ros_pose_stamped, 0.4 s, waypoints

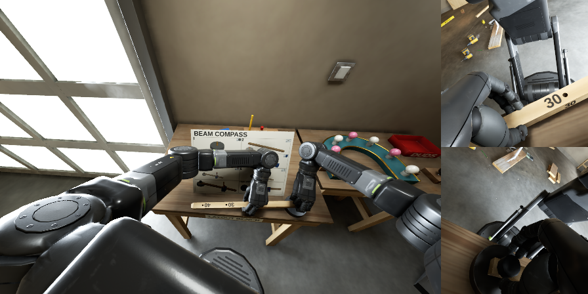R 426 -156 61, 0 1 -100, -98 -20 0, 37, tips 15 21 124, 24 73 125, 6 73 125, -10 40 66, -22 39 59. L 330 42 38, -13 25 -96, 91 42 -1, 18, tips 15 -30 124, 23 -63 125, 5 -63 125, -10 -43 56, -22 -42 51. Base. Head 25 47. Camera 66 33 658, 62 29 -73, 42 -91 0
right_pose: {position: {x: 0.4261, y: -0.1559, z: 0.0611}, orientation: {x: -0.775, y: 0.631, z: 0.002, w: 0.003}}
right_gripper: {position: 0.0369}
right_thumb: {thumb_x: 0.0151, thumb_y: 0.0209, thumb_z: 0.1240}
right_index: {index_x: 0.0239, index_y: 0.0731, index_z: 0.1252}
right_middle: {middle_x: 0.0060, middle_y: 0.0726, middle_z: 0.1254}
right_ring: {ring_x: -0.0101, ring_y: 0.0404, ring_z: 0.0662}
right_little: {little_x: -0.0217, little_y: 0.0389, little_z: 0.0594}
left_pose: {position: {x: 0.3302, y: 0.0417, z: 0.0379}, orientation: {x: -0.536, y: -0.833, z: -0.070, w: 0.121}}
left_gripper: {position: 0.0184}
left_thumb: {thumb_x: 0.0147, thumb_y: -0.0297, thumb_z: 0.1241}
left_index: {index_x: 0.0232, index_y: -0.0633, index_z: 0.1248}
left_middle: {middle_x: 0.0054, middle_y: -0.0629, middle_z: 0.1252}
left_ring: {ring_x: -0.0102, ring_y: -0.0429, ring_z: 0.0562}
left_little: {little_x: -0.0222, little_y: -0.0420, little_z: 0.0512}
base: {forward: 0.0000, left: 0.0000, turn_left: 0.000}
head: {pan: 0.436, tilt: 0.821}

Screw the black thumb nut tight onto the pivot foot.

right_pose: {position: {x: 0.4263, y: -0.1571, z: 0.0607}, orientation: {x: -0.787, y: 0.617, z: -0.005, w: 0.000}}
right_gripper: {position: 0.0246}
right_thumb: {thumb_x: 0.0152, thumb_y: 0.0254, thumb_z: 0.1240}
right_index: {index_x: 0.0239, index_y: 0.0651, index_z: 0.1252}
right_middle: {middle_x: 0.0060, middle_y: 0.0661, middle_z: 0.1254}
right_little: {little_x: -0.0212, little_y: 0.0393, little_z: 0.0590}
left_pose: {position: {x: 0.3301, y: 0.0416, z: 0.0381}, orientation: {x: -0.536, y: -0.833, z: -0.070, w: 0.122}}
left_gripper: {position: 0.0038}
left_thumb: {thumb_x: 0.0170, thumb_y: -0.0536, thumb_z: 0.1152}
left_index: {index_x: 0.0217, index_y: -0.0512, index_z: 0.1204}
left_middle: {middle_x: 0.0050, middle_y: -0.0519, middle_z: 0.1212}
left_ring: {ring_x: -0.0106, ring_y: -0.0424, ring_z: 0.0559}
left_little: {little_x: -0.0218, little_y: -0.0421, little_z: 0.0512}
